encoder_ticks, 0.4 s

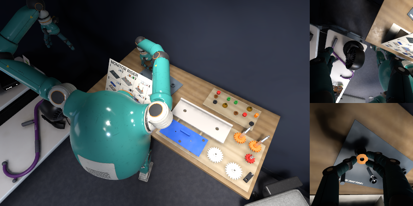R joints 110 15 -107 45 -70 80 -45, 581 -34 886, 1 -22 -98, 6 -97 22, 19, tips 0 -18 145, 12 18 146, -12 17 146. L joints 148 104 -102 104 -61 115 -58, 332 409 1216, -1 -1 -100, 0 -100 1, 126, tips 0 75 145, 12 -74 147, -12 -74 147. Torso joints 465. Base. Camera -321 -329 1876, 51 16 -84, 25 -97 -3
3299,2224,825,2564,1255,2955,1536,19,0,-18,145,12,18,146,-12,17,146,3736,3235,890,3228,1355,3356,1386,126,0,75,145,12,-74,147,-12,-74,147,465,0,0,2048

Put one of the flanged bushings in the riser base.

3279,2168,817,2454,1249,2985,1488,4,0,-11,142,12,13,145,-12,13,144,3736,3235,890,3228,1355,3356,1386,126,0,75,145,12,-74,147,-12,-74,147,465,0,0,2048
